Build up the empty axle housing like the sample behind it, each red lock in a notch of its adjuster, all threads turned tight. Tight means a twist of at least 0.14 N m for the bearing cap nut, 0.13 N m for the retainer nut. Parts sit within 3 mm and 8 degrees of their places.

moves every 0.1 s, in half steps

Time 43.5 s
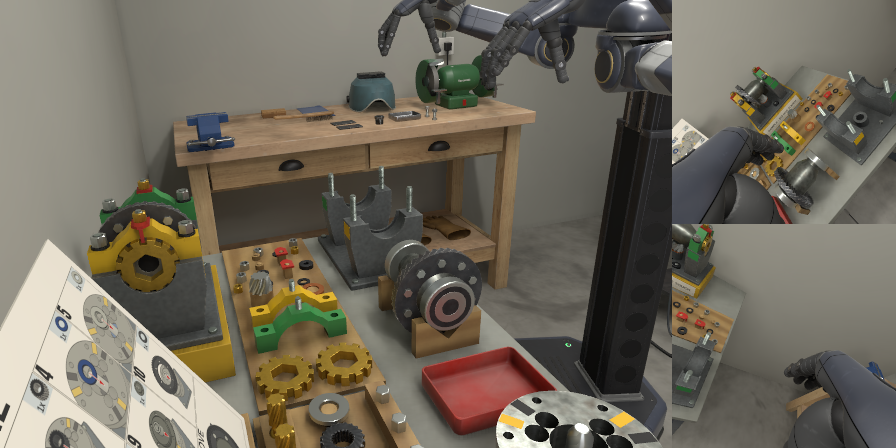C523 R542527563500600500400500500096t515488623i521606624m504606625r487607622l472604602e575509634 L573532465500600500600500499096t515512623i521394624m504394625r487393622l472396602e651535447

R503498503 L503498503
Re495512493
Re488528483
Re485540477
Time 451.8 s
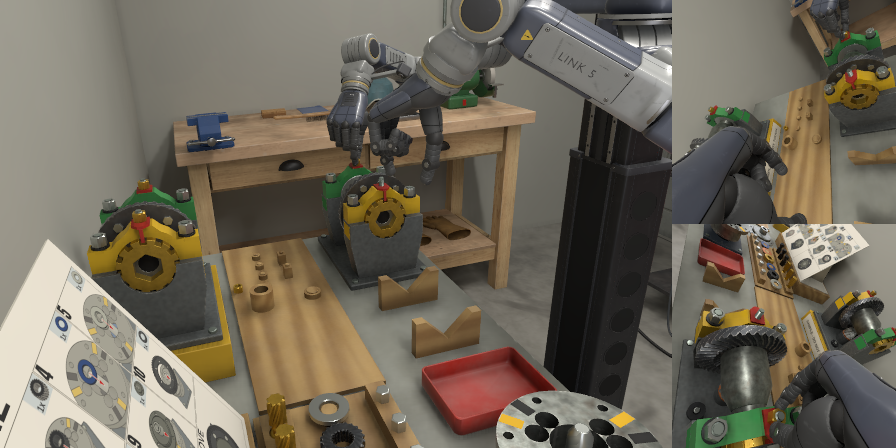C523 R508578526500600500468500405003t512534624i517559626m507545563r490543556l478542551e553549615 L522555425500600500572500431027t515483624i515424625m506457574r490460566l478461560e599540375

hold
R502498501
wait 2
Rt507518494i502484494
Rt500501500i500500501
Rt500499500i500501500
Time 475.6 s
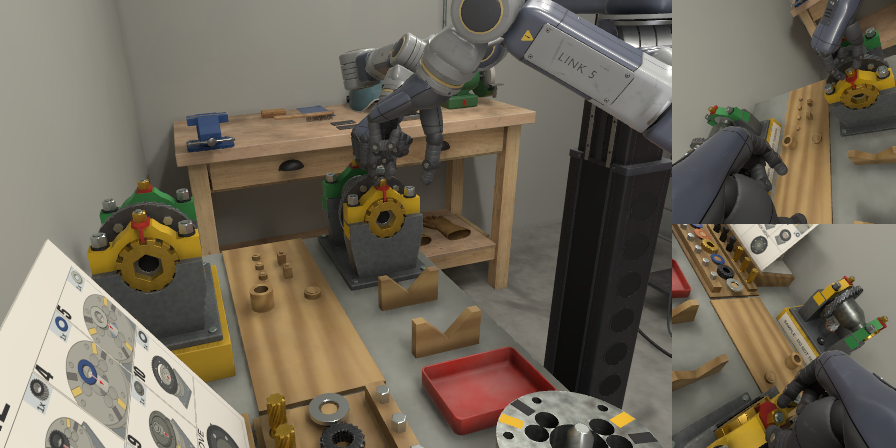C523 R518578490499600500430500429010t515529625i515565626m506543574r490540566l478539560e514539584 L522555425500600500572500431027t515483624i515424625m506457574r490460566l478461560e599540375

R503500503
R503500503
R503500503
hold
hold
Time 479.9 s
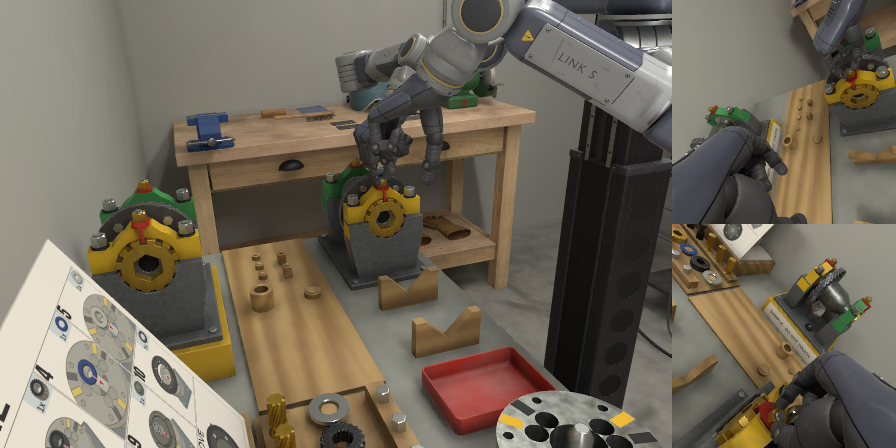C523 R519578490500600500419500441003t511535624i517560626m507545563r490543556l478541551e512540579 L522555425500600500572500431027t515483624i515424625m506457574r490460566l478461560e599540375

R502498504502512501500
R501498506502510501500t514531485e493492486
R501498506500510500500
R502498504501512498500
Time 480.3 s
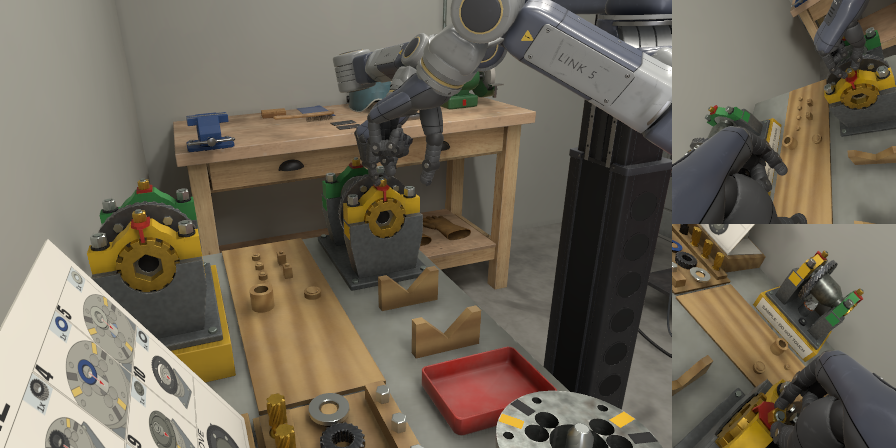C523 R519578490499600500414499448003t511535624i517560626m507545563r490543556l478541551e511539576 L522555425500600500572500431027t515483624i515424625m506457574r490460566l478461560e599541375

R502500504501512498500
Rt515532485i505470485
hold
hold
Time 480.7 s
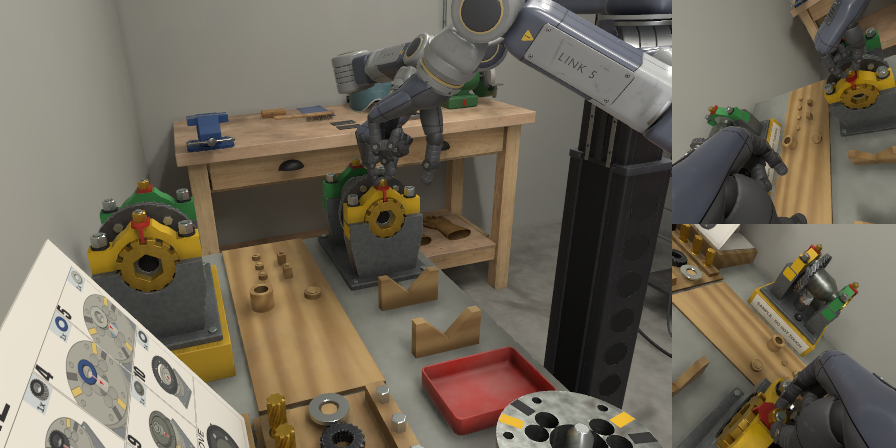C523 R519578490500600500412500452003t511534624i516560626m507545563r490543556l478541551e510539574 L522555425500600500572500431027t515483624i515424625m506457574r490460566l478461560e599540375

R502500504500500500500t516532484
hold
hold
hold
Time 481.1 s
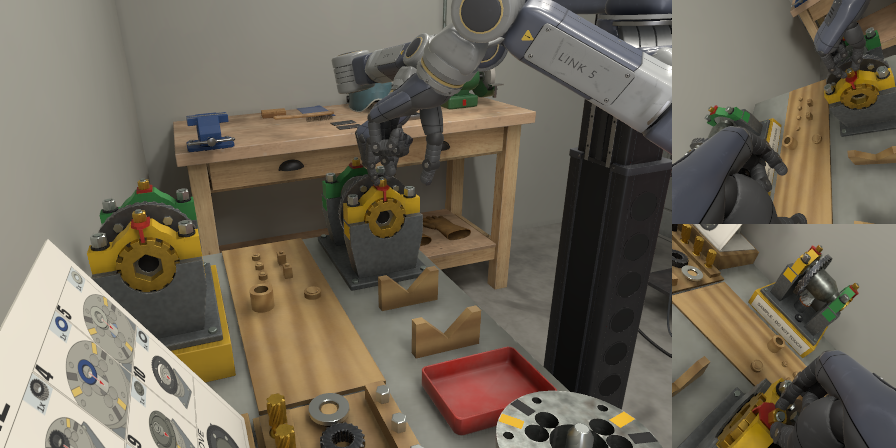C523 R519578490500600499412500452003t512534624i516560626m507545563r490543556l478541551e510540574 L522555425500600500572500431027t515483624i515424625m506457574r490460566l478461560e599540375

Rt511521493i503481493
Rt502504499i500497499
Rt500499500i500501500
Rt500498500i499502500
Rt501497500i500503500
Rt501495500i499504499m500500502r500499501l500499501
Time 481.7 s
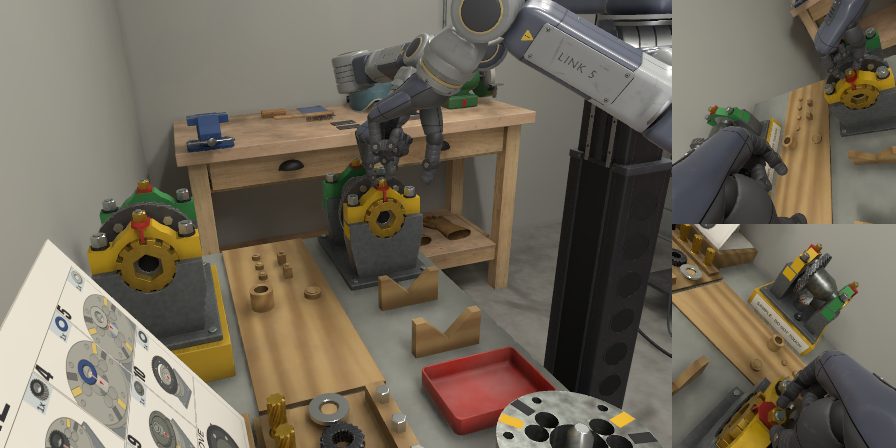C523 R519578491500600500412500453009t511531624i516564626m507545563r490543556l478541551e510540574 L522555425500600500572500431027t515483624i515424625m506457574r490460566l478461560e599540375

Rt502496500r500499502l501498503
Rt503498500i500501499m500499507r500498506l501498505
Ri500499500m500499504r500499504
Rm499499507
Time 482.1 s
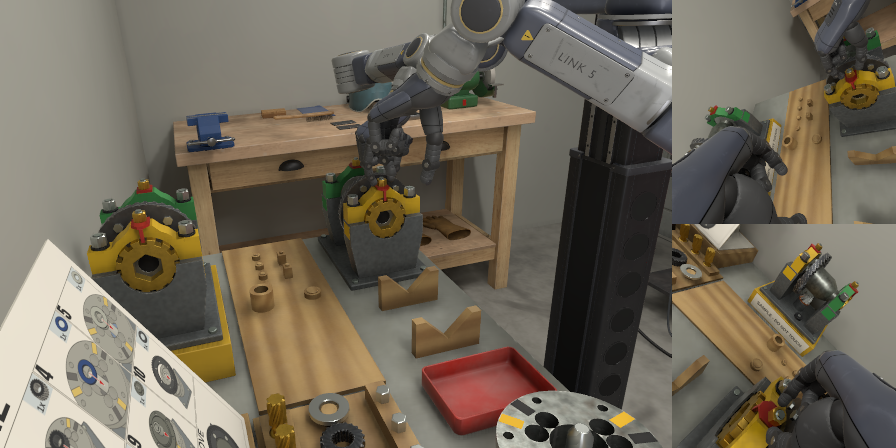C523 R519578491500600500412500453012t514528624i515566625m507544569r490541561l479539556e510540574 L522555425500600500572500431027t515483624i515424625m506457574r490460566l478461560e599540375

R502498501m499500505r500500502l500500502
Rm500500504
Rm500500502r500500502l500500502
R502498501500496500500r500500502
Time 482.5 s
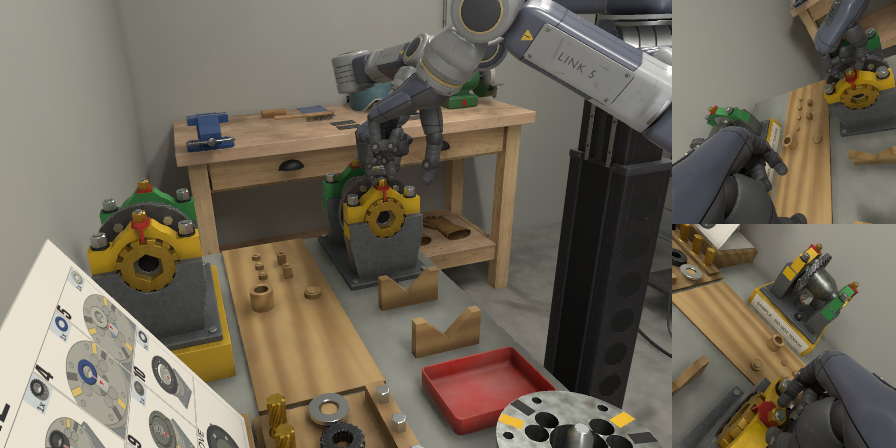C523 R519578490500600500412500452011t514528624i515565625m506543574r490541563l478539558e510539574 L522555425500600500572500431027t515483624i515424625m506457574r490460566l478461560e599540375

R502498501500486500500r500500502l501500502
R502500504500476500500r500500502
R502500504500470500500
R502498504500468500500r500499501
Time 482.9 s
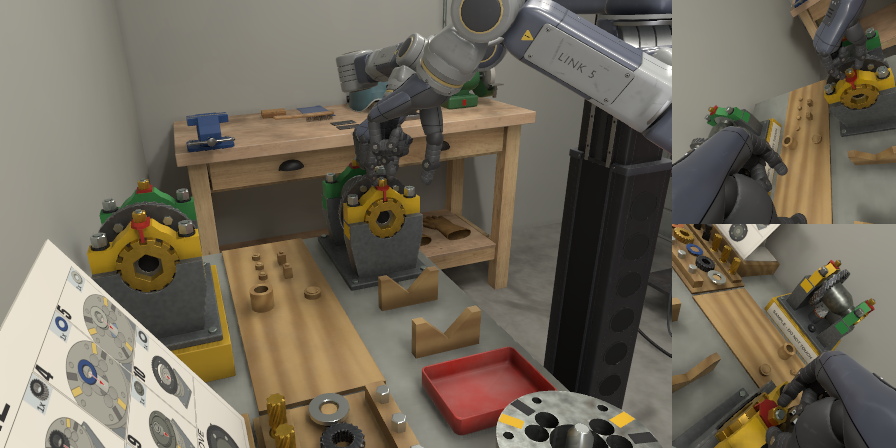C523 R519578491500600500421500439011t514528624i515565625m506543574r490541565l479539560e512540580 L522555425500600500572500431027t515483624i515424625m506457574r490460566l478461560e599540375

R502498501499466502500e519496539
R502500501499468502500
R502500501500474500500
R502500501500480500500
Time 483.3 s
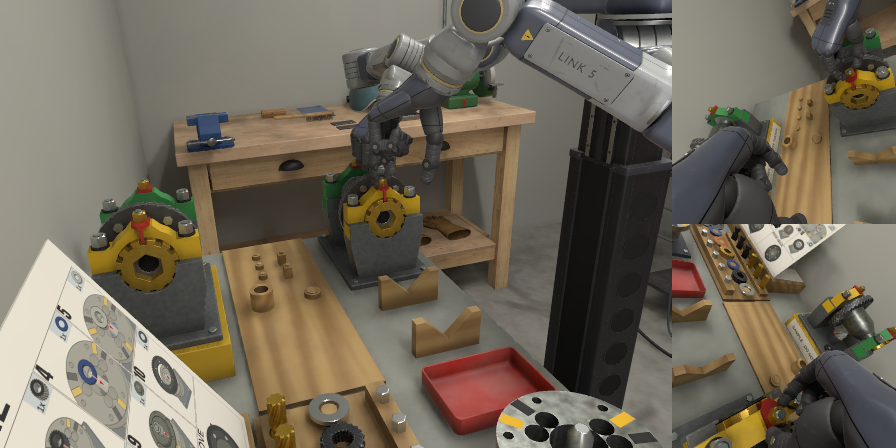C523 R519578491500600500437500422011t514528624i515565625m506543574r490540566l479539560e516539587 L522555425500600500572500431027t515483624i515424625m506457574r490460566l478461560e599540375

R502498501
hold
hold
Rt501501500i500498500
R502500501500498500500t501504500i500495500
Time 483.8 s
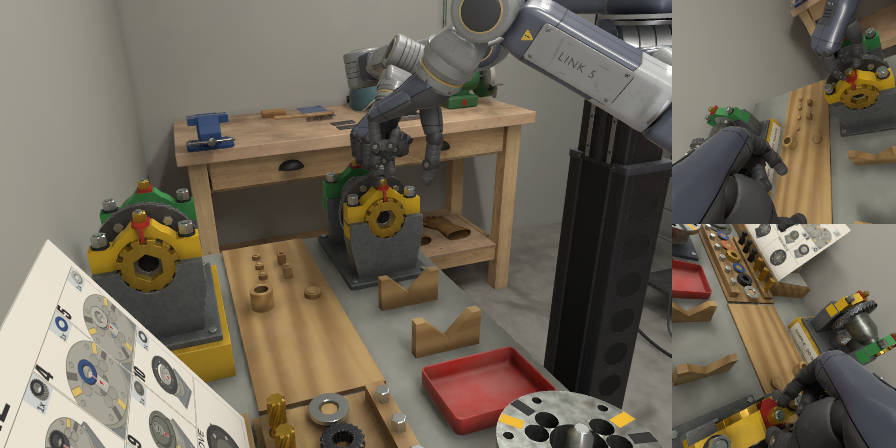C523 R519578491499600500441500419010t515528624i515564625m506543574r490540566l479539560e517539588 L522555425500600500572500431027t515483624i515424625m506457574r490460566l478461560e599540375

hold
Ri500495500
R503500503500502500500t500503501i500500499
hold
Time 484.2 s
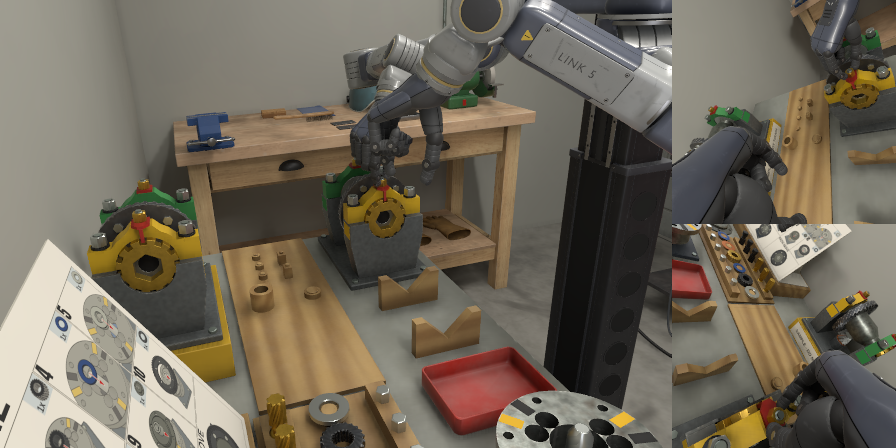C523 R519578491499600500441500420006t515532625i515563625m506543574r490540566l479539560e517539588 L522555425500600500572500431027t515483624i515424625m506457574r490460566l478461560e599540375

R503500503500502500500t500504500
R502498501500504500500t500502499
R502498501500510500500t501512496i502488497m500500499r500500499l500500499
R502498501500516500500t502523490i504476491m500500497r500500497l500500497
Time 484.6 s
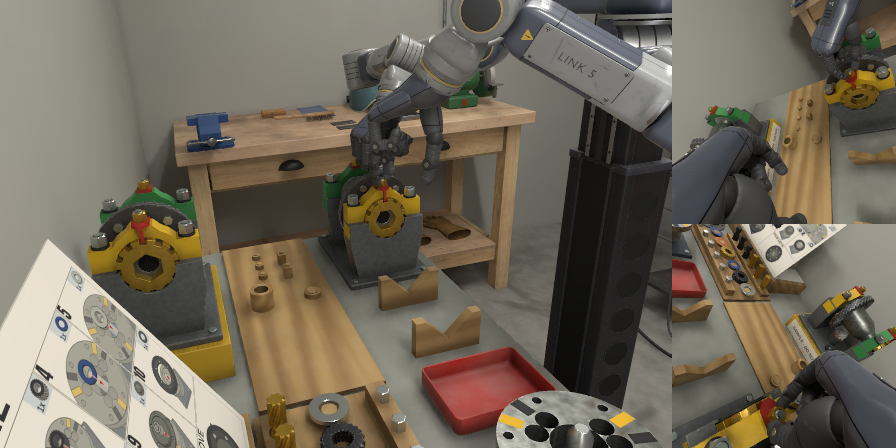C523 R519578491500600500438500422004t515534624i516562625m506543574r490540566l479539559e516540587 L522555425500600500572500431027t515483624i515424625m506457574r490460566l478461560e599540375

R502498501500522500500t504531486i506470486
R502498501500524500500m500500497r500500497l501500497
R502498501500524500500m500500497r500500497
R500498503500524500500m500500497r500500497l501501498e486494476
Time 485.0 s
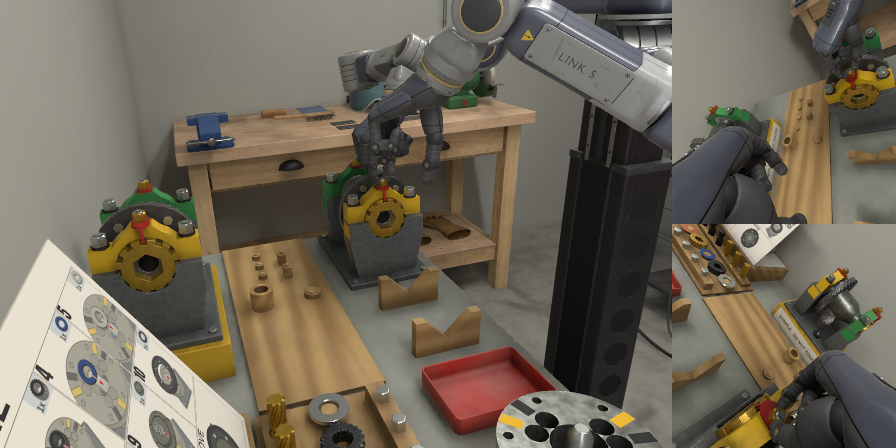C523 R519578490500600500424500435002t512535624i516560625m506544569r490540561l479539556e514540582 L522555425500600500572500431027t515483624i515424625m506457574r490460566l478461560e599540375

R500498503500520500500m500500497r500500497l500501498
R502498504500514500500
R502498504500512500500t509531486i505473487m500500497r500501497l500500498
R501498506500512500500
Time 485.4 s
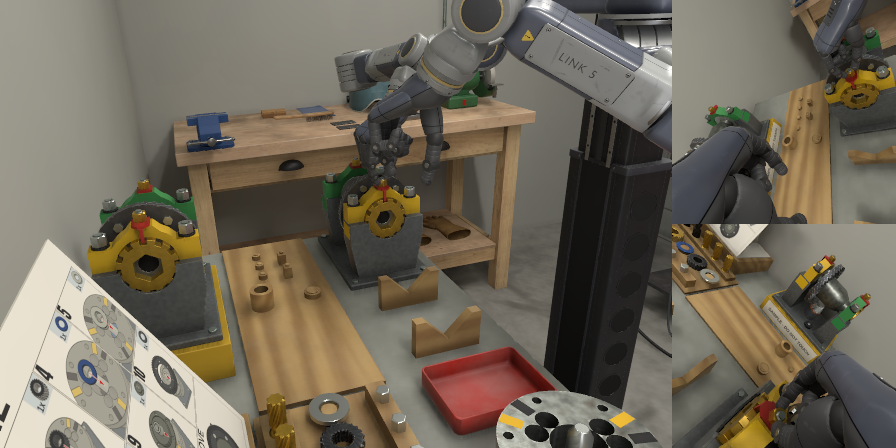C523 R519578490500600500417500444002t511535624i517560625m506544566r490540558l479540553e512539578 L522555425500600500572500431027t515483624i515424625m506457574r490460566l478461560e600540375

R502498504502510501500t510531486m500500497l500501498
R500498503502510501500
R500498503500512500500t511530486i504472487m500501498r500501499
R500498503499512502500
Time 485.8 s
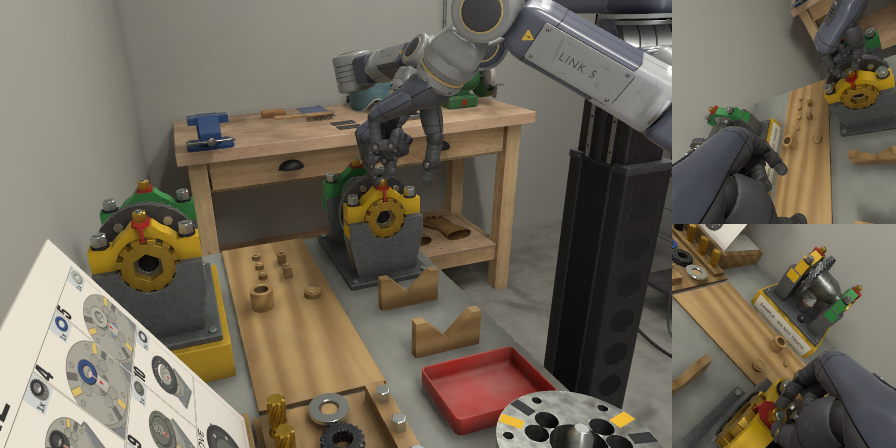C523 R519578490500600500413500450002t511535624i517561625m506544563r490541557l478541552e510540575 L522555425500600500572500431027t515483624i515424625m506457574r490460566l478461560e600540375

R502498504500510500500
R501498506500512500500t513531485i505473487r499501499l500501499
R501498506500512500500
R501498506500512500500
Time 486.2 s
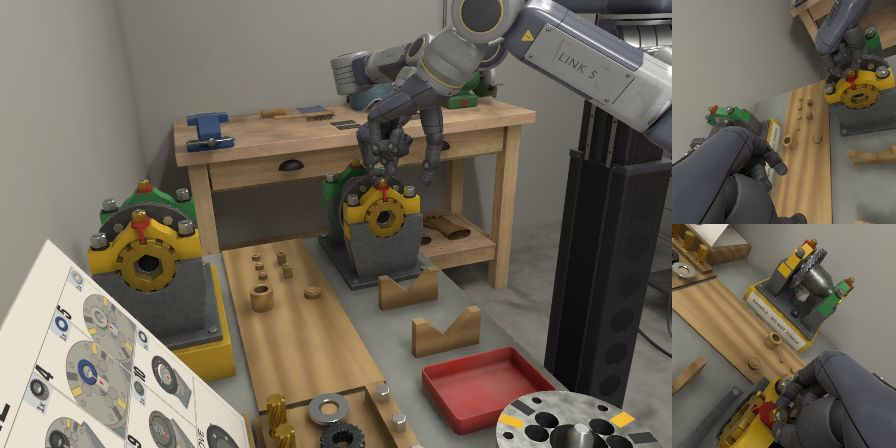C523 R519578490500600500410500457002t510536623i517561625m506545563r490542556l478542551e509540572 L522555425500600500572500431027t515483624i515424625m506457574r490460566l478461560e600540375

R499498504500512500500
R499498504502512501500t515530486r500501500e493490484
R501498506502512501500
R501498506500512500500t516531485
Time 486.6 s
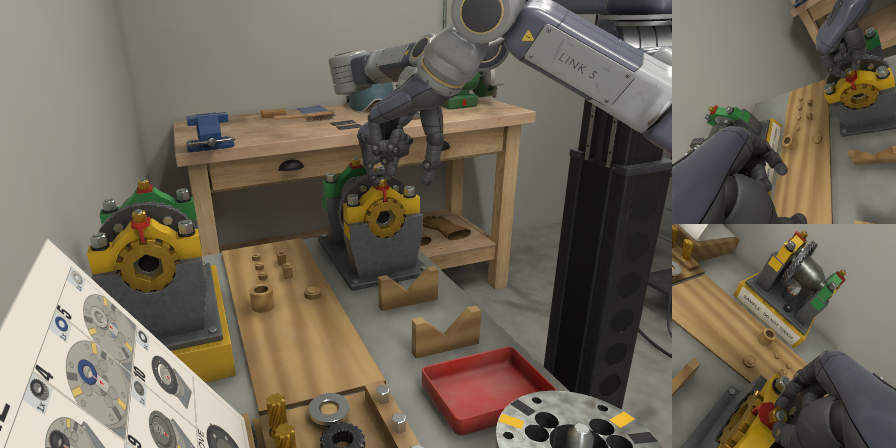C523 R519578490500600500406500465002t510536624i517560625m506545563r490543556l478542551e508539569 L522555424500600500572500431027t515483624i515424625m506457574r490460566l478461560e599541375

R501498506500512500500e496494486
R501498506500512500500e495484488
Rt518531485
hold
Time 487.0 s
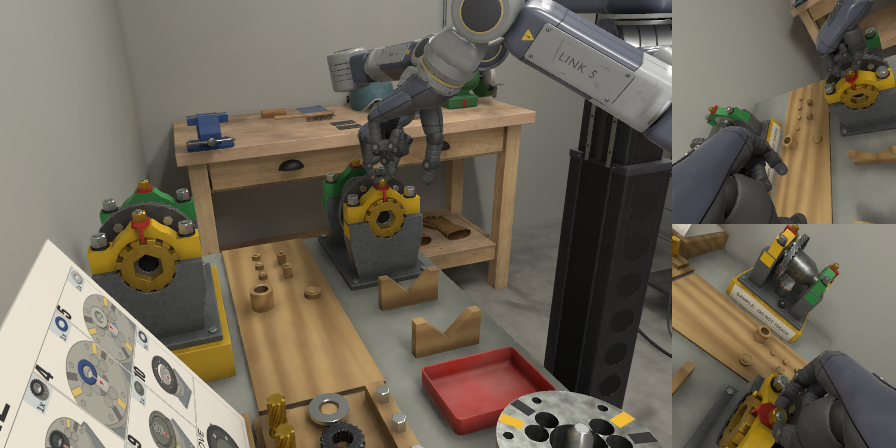C523 R519578490500600500405500470002t510536624i518560625m506545563r490543556l478542551e507537567 L522555425500600500572500431027t515483624i515424625m506457574r490460566l478461560e600540375

hold
Rt513524490i502479491
Rt505509498i500493498
Rt500499500i500501500
Rt501498500i500502500
Rt501497500i500503500
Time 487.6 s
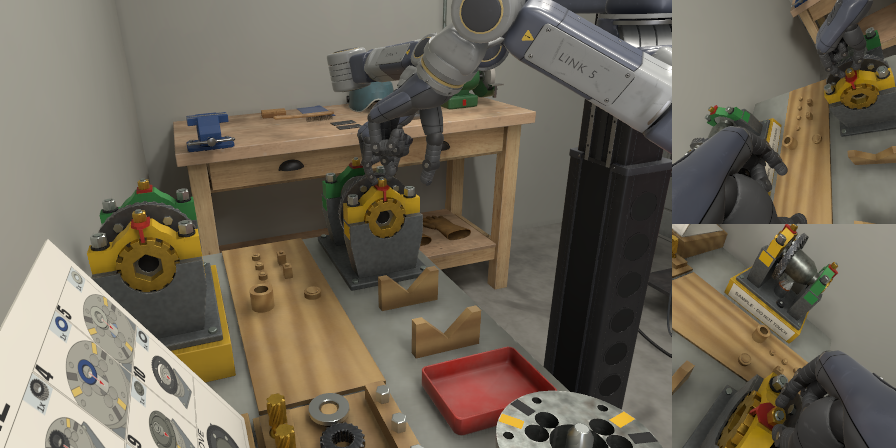C523 R518578491500600500404500470006t509533624i518564625m506545563r490543556l478542551e507537567 L522555425500600500572500431027t515483624i515424625m506457574r490460566l478461560e600540375

Ri500502500
Rt500498500
hold
Rt502496500i499500500m500499504r500499502l500499501
Rt504497500i499499500m500500506r500498506l501498505
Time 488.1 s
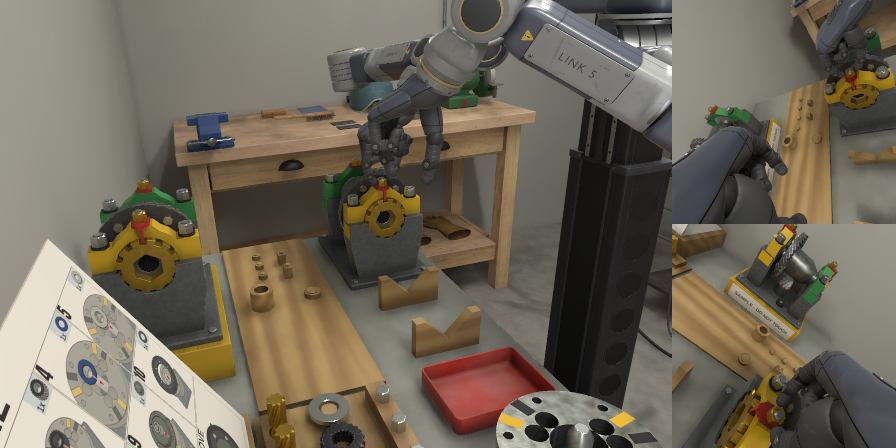C523 R519578491500600500404500471010t511529624i517565625m506544565r490542557l478541551e507537567 L522555425500600500572500431027t515483624i515424625m506457574r490460566l478461560e600540375

Ri498500500m500500506r500499505l500499504
Rt503500500m500500506l500499502
Rm500500502r500500502l500500502
Rm500500502r500500502
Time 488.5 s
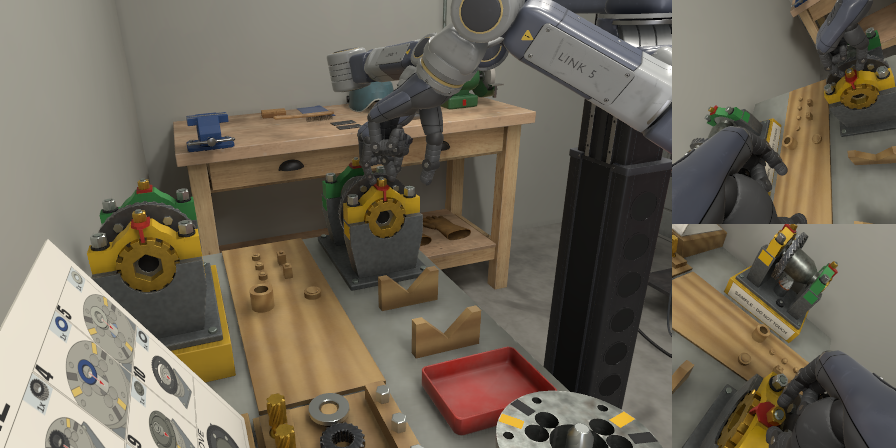C523 R519578491500600500404500470011t514528624i515565625m506544571r490541562l478540555e507537567 L522555425500600500572500431027t515483624i515424625m506457574r490460566l478461560e600540375

R502496501t501495500i500505500m500500502r500500502 Lt500504500i500496500
R502482501t501486500i500514500r500500502l501500502e496472499 Lt500512500i500488500
R502464504t501479500i500521500m500500502r500500502e494444501 Lt500519500i500481500
R502448510500498500500t500475500i500524500e498426514 Le497498500
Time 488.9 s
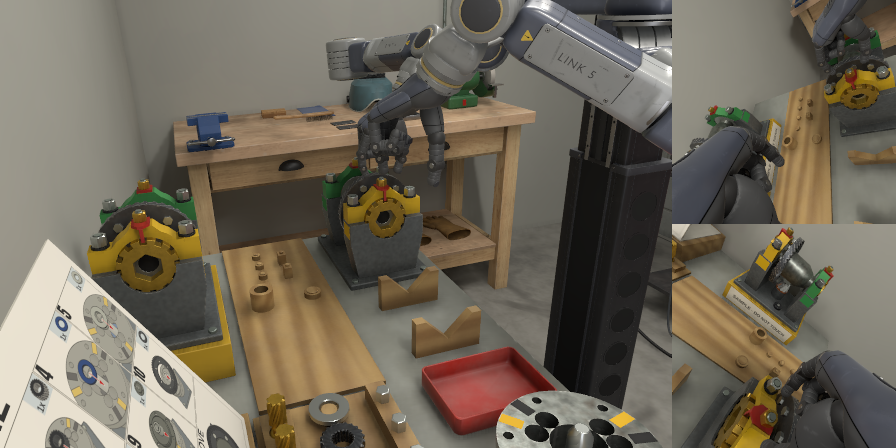C523 R519573491500600500405500470037t515511624i515583626m507544574r490541565l479540558e506531567 L522555425500600500572500431050t515498625i515408625m506457574r490460566l478461560e599541375

R503440521500494500500i500517500r500499501l500500501e507434532 Le497496500
R504436542500490500500t500490500r500499501e523440560
R506434562500490500500e537444590
R507436573500490500500l500499501e548470599
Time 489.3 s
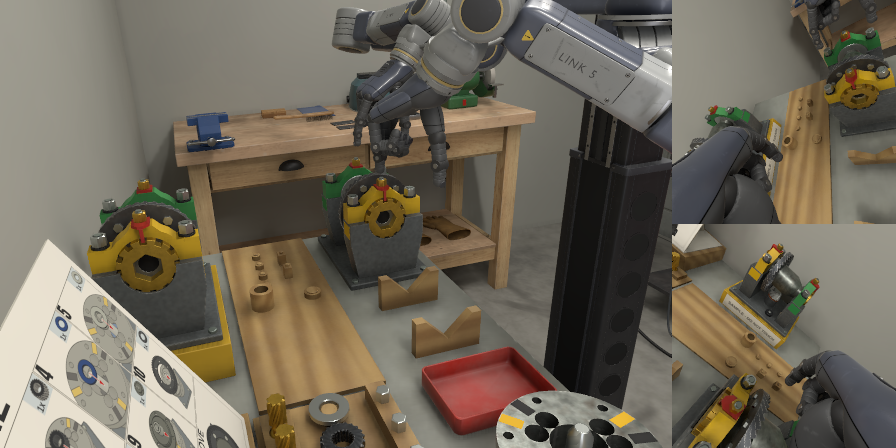C523 R519561499499600500406500465058t515497624i515596626m507544574r490540566l478540559e511517579 L522555425500600500572500431057t515503624i515404625m506457574r490460566l478461560e600540375

R507442576500488500500e556500596
R507448570500488500500
R505456563501490498500l501500500e560510578
R504468548501494498500e555494562
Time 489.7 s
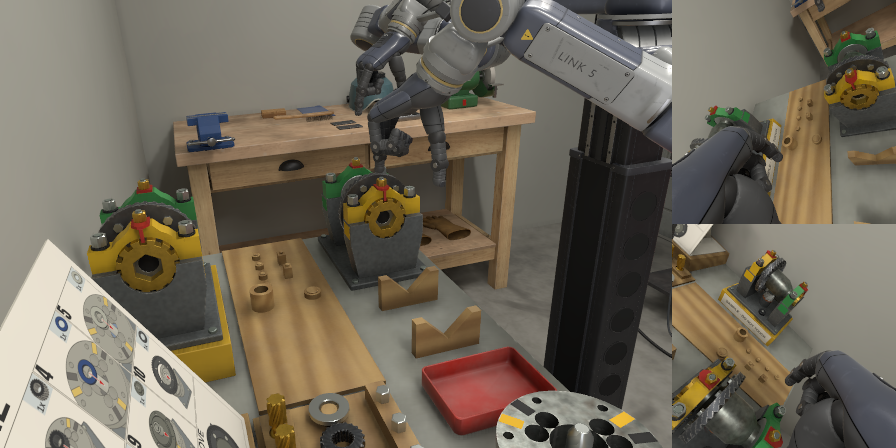C523 R520548516499600500410500457058t515497624i515596626m507544574r490540566l479539559e524518599 L522555425500600500572500431057t515503624i515404625m506457574r490460566l478461560e600540375

R503478531500496500500e541496542
R503488515
hold
hold
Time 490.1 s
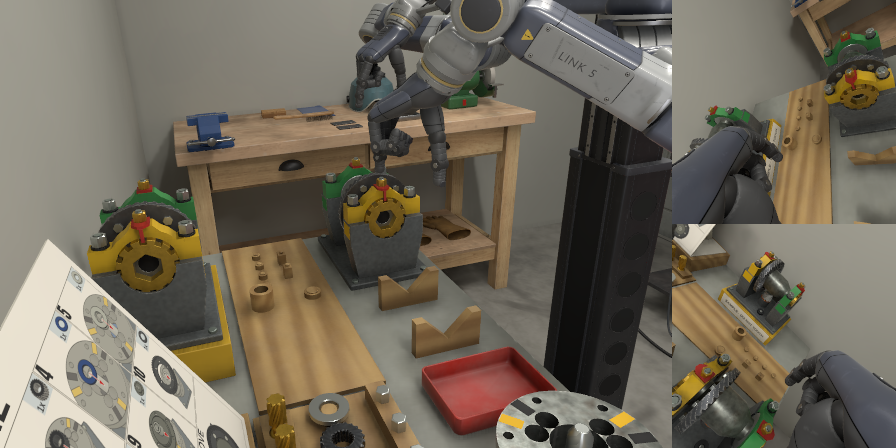C523 R521546518499600500410500455058t515497624i515596625m507544574r490540566l479539559e530517604 L522555425500600500572500431057t515503624i515404625m506457574r490460566l478461560e600540375

hold
hold
hold
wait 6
R503498500
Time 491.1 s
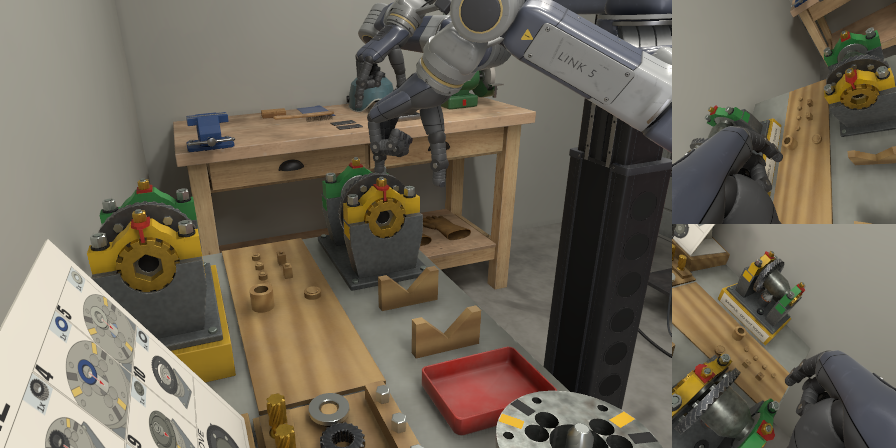C523 R521546518499600500410500456058t515497624i515596626m507544574r490540566l479539559e529517604 L522555425500600500572500431057t515503624i515404625m506457574r490460566l478461560e600540375

hold
hold
hold
hold
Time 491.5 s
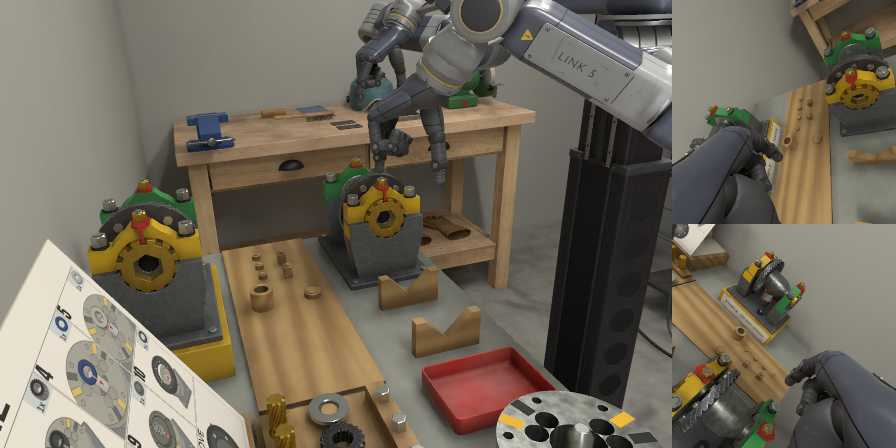C523 R521546518499600500410500456058t515497624i515596626m507544574r490540566l479539559e529517604 L522555425500600500572500431057t515503624i515404625m506457574r490460566l478461560e600540375

hold
hold
hold
hold
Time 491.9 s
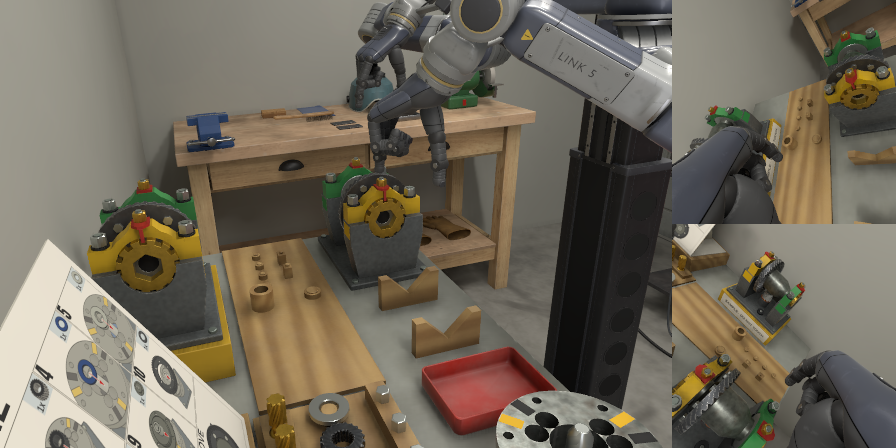C523 R521546518499600500410500456058t515497624i515596626m507544574r490540566l479539559e529517604 L522555425500600500572500431057t515503624i515404625m506457574r490460566l478461560e600540375

done
